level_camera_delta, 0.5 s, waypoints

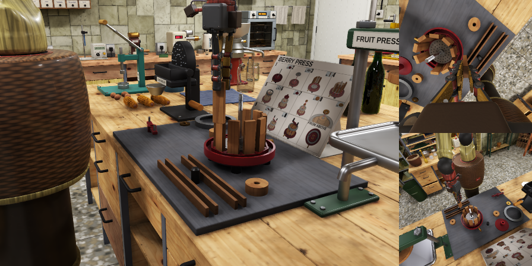R 48 153 868, 0 100 -1, -47 -1 -88, 11. Base. Camera 1234, 0 31 95, 100 0 0

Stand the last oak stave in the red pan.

R533441615501450500489 B500500500
